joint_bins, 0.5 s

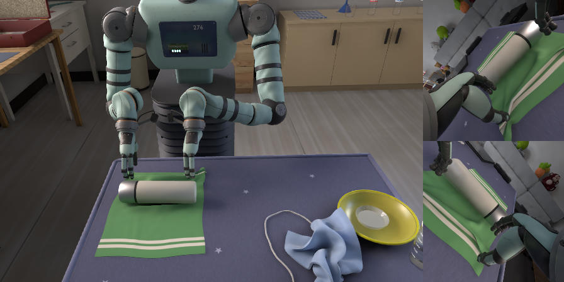R joints 17 11 -16 125 30 -107 57, 462 -159 715, 2 0 -100, 100 0 2, 52, tips 12 7 104, 18 72 106, 4 71 106. L joints 41 17 -49 113 39 -120 102, 461 18 715, 2 0 -100, -100 -1 -2, 51, tips 12 -7 105, 18 -71 105, 4 -71 106. Torso joints 152. Base. Camera 1252 126 1317, -84 -5 -54, -4 100 -3

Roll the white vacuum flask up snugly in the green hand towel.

127 129 126 125 125 134 128 165 128 128 128 128 128 128 128 128 128 128 129 125 126 125 134 127 163 128 128 128 128 128 128 128 128 128 128 128 128 128
